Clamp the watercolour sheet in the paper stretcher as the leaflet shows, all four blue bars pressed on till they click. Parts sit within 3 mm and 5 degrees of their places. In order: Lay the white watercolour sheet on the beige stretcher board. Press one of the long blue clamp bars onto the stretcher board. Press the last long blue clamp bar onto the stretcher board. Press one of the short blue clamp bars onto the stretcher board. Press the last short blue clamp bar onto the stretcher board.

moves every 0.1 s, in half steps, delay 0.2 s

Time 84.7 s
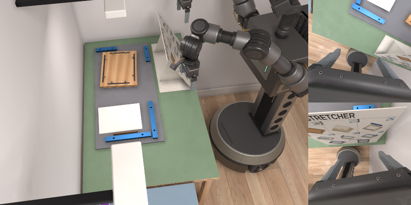C554 R538767597500600500471500596110e588700636 L537770479500600500470500596110e603710475

hold
R500494500 L500494500
R500480500e500482500 L500480500e500482500
R500462500e500464500 L500462500e500462500
R502448500e500448498 L502446500e500450502
R502442500e504446494 L502442500e501450510
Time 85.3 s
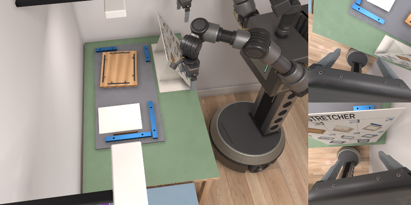C554 R538763597500600500471500596110e588697636 L537766479500600500470500596110e603707475

R502446500e504450496 L500446500e502452508
R500452500e500454498 L498452498e500454502
R500464500e496460506 L500464500e499456490
R498478500e494472508 L500478500e497468486
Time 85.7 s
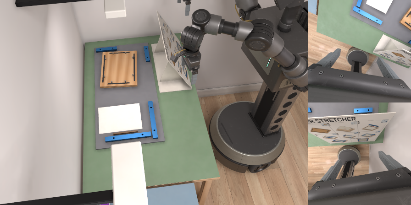C554 R538753597500600500471500596110e589687635 L537756479500600500471500596110e603698477

hold
hold
hold
hold
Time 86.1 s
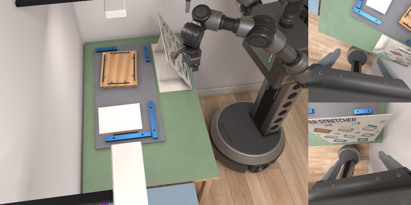C554 R538750597500600500471500596110e588684636 L537753479500600500470500596110e602694475

hold
B500500502
B500500511
B500500526
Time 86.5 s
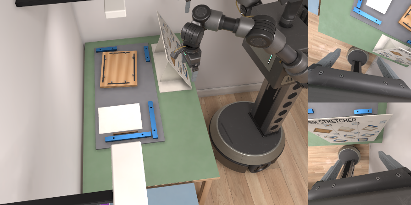C554 R538750597500600500471500596110e588684636 L537753479500600500470500596110e603694475

R500500496 L500500496 B500500543
R501498492 L503500492 B500500556
B500500567
R501498494 B500500573
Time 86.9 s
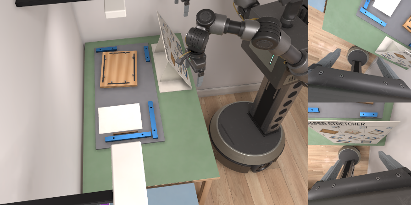C554 R533750582500600500461500592110e578684626 L545753465500600500460500592110e610694468

L502500498 B500500576
B500500575
B500500571
B500500563
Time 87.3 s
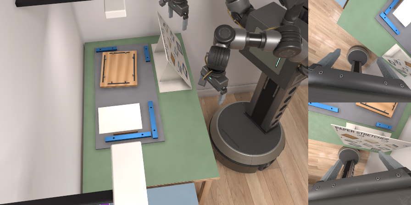C554 R528750552500600500442500582110e563684605 L564753440500600500442500581110e628694457

L499498502 B500500552
R500500504 B500500538
B500500521
R499500506 L497500505 B503500507
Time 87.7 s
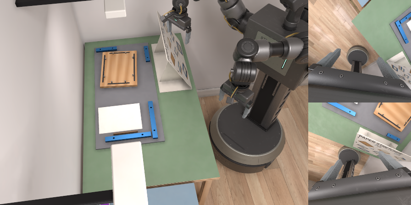C554 R528750530500600500430500572110e554684588 L581753425500600500430500571110e641694452

R499500506 B513500500
L496500502 B527500499
B542500499
B553500500
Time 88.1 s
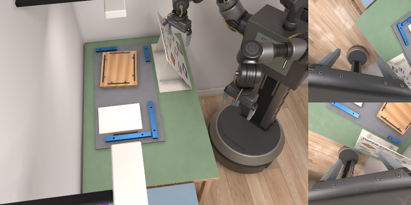C554 R526749527500600499429500571110e550684583 L580752422500600499429500571110e638694448

B559500499
B562500499
B558500499
B552500500
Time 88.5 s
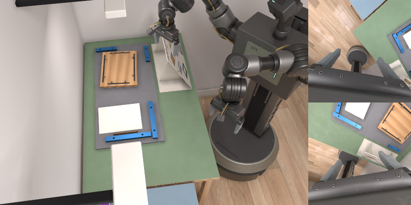C554 R508750509500600500429500571110e534684567 L562753404500600500429500571110e622694432

B539500500
B525500500
B510500502
B501500512
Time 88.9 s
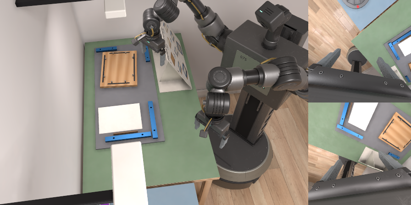C554 R495751496501600500429500571110e522684555 L549754392501600500429500571110e610694420

B499500528
R504498498 L506498499 B500500546
B500500559
L501506488 B500500568
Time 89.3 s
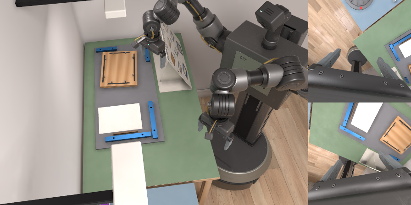C554 R497750488500600499425500566110e519684547 L558752388500600499425500566110e616694418

R502498497 B500500572
L506496502 B500500569
B499500563
B499500551
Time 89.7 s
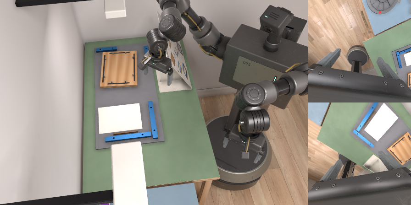C554 R505750460500600500413500550110e514684522 L585753373500600500413500550110e635694415

L496500501 B500500535
R498500504 B501500517
L495500504
R496500505 L495500504
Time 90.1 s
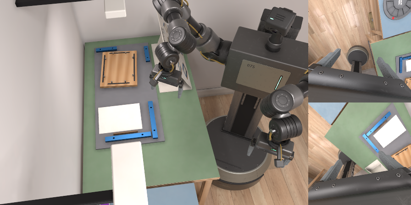C554 R511750445500600500408500540110e514684509 L600753368500600500408500540110e645694415

hold
hold
hold
hold
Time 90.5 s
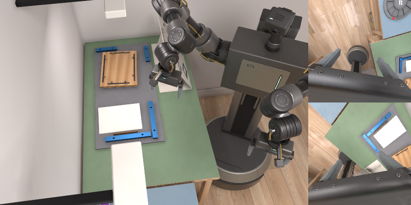C554 R511750446500600500408500540110e513684509 L599753369500600500408500540110e645694416

hold
hold
E495500
E476500
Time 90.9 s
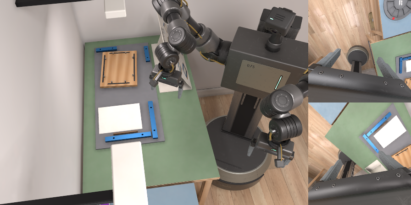C554 R511750446500600500408500540110e513684509 L599753369500600500408500540110e645694416

E445500
E410500
E380500
E361500
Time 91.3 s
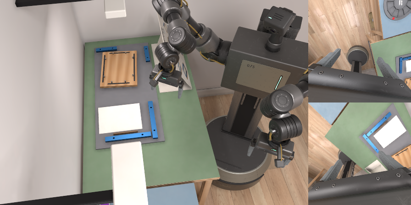C554 R511750446500600500408500540110e513684509 L599753368500600500408500540110e645694416

E355500
E364500
E387500
E421500
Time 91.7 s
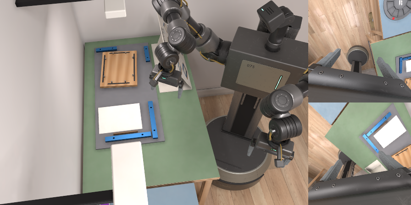C554 R511750446500600500408500540110e513684509 L599753368500600500408500540110e645694416

hold
hold
hold
hold
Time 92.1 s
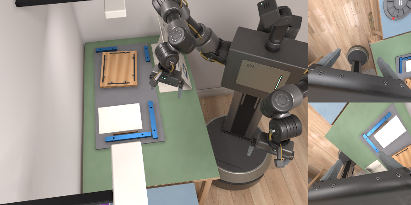C554 R511750446500600500408500540110e513684509 L599753369500600500408500540110e645694416

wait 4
R496500500500498500500
R488502501498494500500
R478504504496490500500e498500516
R471504507494486501500e499498524
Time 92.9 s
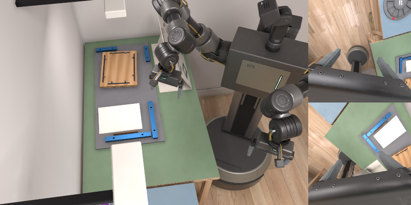C554 R510750446500600500408500539110e513684509 L599753368500600500408500540110e645694416

R461506510492482503500e497498528
R453508511490480503500e494500533
R443510515488476503500e494502539
R438512519488472503500e495504545
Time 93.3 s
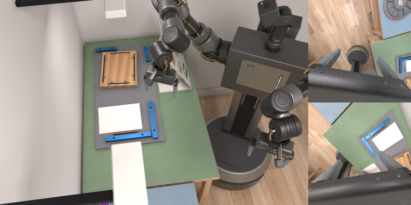C554 R503751448499600495404501528110e512684515 L599753369500600500408500540110e645694415

R430514524487466506500e494506551
R425518531485464506500e492508557
R421522535483462508500e491510561
R418526542481460510500e491514565
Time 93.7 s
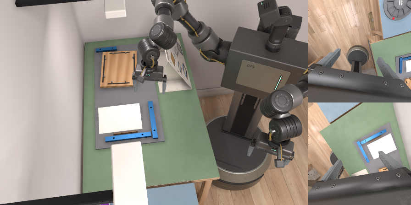C554 R490754452499599486400500507110e511685524 L599753368500600500408500540110e645694416

R419530546479458512500e490518570
R419534551480456514500e490522572
R422540555478456517500e490526572
R424546559476454519500e492530571
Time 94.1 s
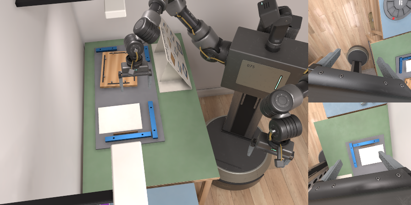C554 R474760461498596473402492479110e509688537 L599753368500600500408500540110e645694415

R431550562476454521500e492534571
R437554564476456523500e492538569
R443558561475458525500e492540567
R450564560475458527500e491544565
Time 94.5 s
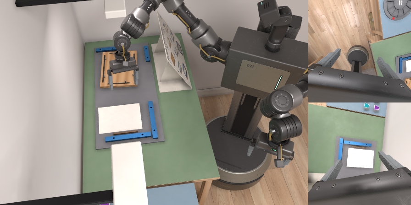C554 R460769472497590457415475453110e507694550 L599753369500600500408500540110e645694416

R458566559475460531500e493546563
R468566556478462533500e494548557
R476568553478464533500e494550553
R482566550480468535500e494550549
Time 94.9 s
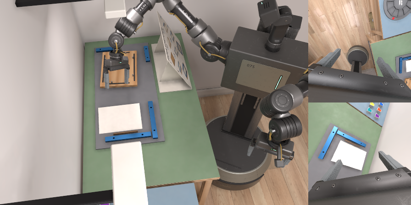C554 R451782484495581441438451439110e506703563 L599753369500600500408500540110e645694415

R487566544480472535500e495550545
R494562539482474534500e494548539
R498560534484476532500
R502552532486480532500
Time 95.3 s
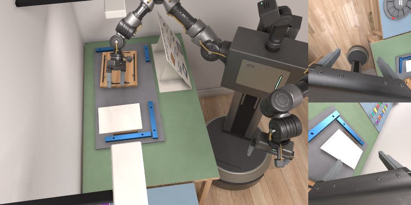C554 R449795492491570429464431437110e505713571 L599753369500600500408500540110e645694416

R505550528487482530500
R507544523489484527500
R508540519491488525500
R508534517493490523500
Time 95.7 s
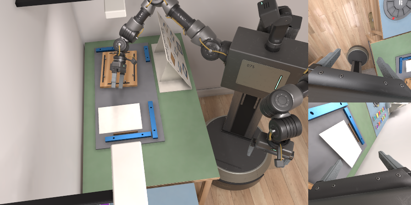C554 R449805498487561422488421440110e504721577 L599753369500600500408500540110e645694415

R510528513494492519500
R507522509496494517500
R505516507497496512500
R505512506497496508500
